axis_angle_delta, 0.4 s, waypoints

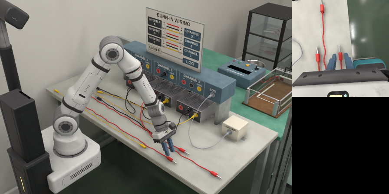R 387 -349 57, -1 -42 -91, -100 1 0, 25. Camera -623 -1156 1173, 61 59 -53, 69 -73 -1

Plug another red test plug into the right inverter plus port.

position: 0.2 0.2 -4.3; rotation: 0.00 0.01 -1.00 0.5
